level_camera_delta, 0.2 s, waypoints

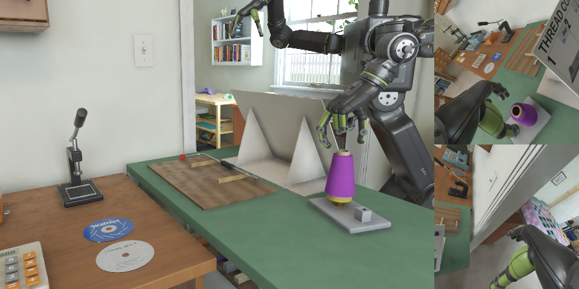R 121 -108 1416, 0 100 0, -100 0 9, 96, tips 15 -12 123, 21 106 124, 4 106 125, -13 107 122, -28 104 102. L 295 179 751, 10 99 5, 99 -10 0, 63, tips 15 -8 125, 23 -86 125, 6 -86 126, -10 -40 66, -21 -39 60. Base. Camera 361, 0 24 97, 100 1 0

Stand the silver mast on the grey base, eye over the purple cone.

R501500500500500500500 L495492494502483496493t500496500i500503500m500503500r500500500l501500500
